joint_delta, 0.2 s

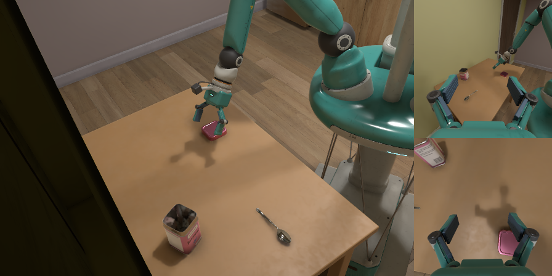R joints 46 19 129 144 13 6, 418 -473 122, 57 -12 -82, -31 -95 -8, 96. L joints 12 8 133 78 69 33, 403 71 395, 25 -96 -7, -97 -25 -7, 96. Torso joints 512. Camera 1115 51 890, -58 -44 -68, -53 85 -10

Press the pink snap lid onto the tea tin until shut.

R580506546515569432500 L500500500501499500500
